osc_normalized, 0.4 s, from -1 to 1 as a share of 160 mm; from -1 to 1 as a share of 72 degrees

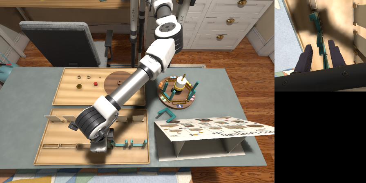R 914 -66 936, 0 -3 -100, -96 -27 1, 34. Base. Camera 995 74 1509, -50 -10 -86, -24 97 2

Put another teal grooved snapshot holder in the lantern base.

[-0.002, 0.002, -0.011, 0.000, 0.000, 0.000, 0.38, 0.000, 0.000, 0.000]
